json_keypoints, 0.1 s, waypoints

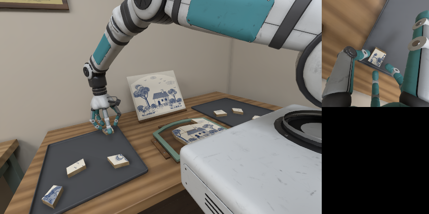R 692 289 45, 0 -1 -100, 33 94 -1, 54, tips 0 -35 147, 113 -36 129, 20 28 147, -20 28 147, -112 -37 129. Base. Camera -8 317 341, 86 -38 -34, -43 -90 -9
{"arm": {"points": [692.1, 289.9, 165.5, 679.9, 254.6, 45.7, 704.0, 324.0, 45.3], "thumb": [0.0, -34.6, 146.6], "index": [112.6, -36.4, 129.4], "middle": [20.4, 28.2, 146.7], "ring": [-20.4, 28.2, 146.6], "little": [-112.5, -36.7, 129.3]}, "base": [0.0, 0.0, 0.000]}

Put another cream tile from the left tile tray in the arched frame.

{"arm": {"points": [692.8, 290.7, 160.3, 680.8, 255.5, 40.5, 704.9, 325.0, 40.2], "thumb": [0.0, -34.9, 146.7], "index": [112.8, -36.4, 129.3], "middle": [20.3, 28.3, 146.8], "ring": [-20.2, 27.8, 146.7], "little": [-113.0, -37.0, 129.1]}, "base": [-0.2, -0.1, 0.000]}
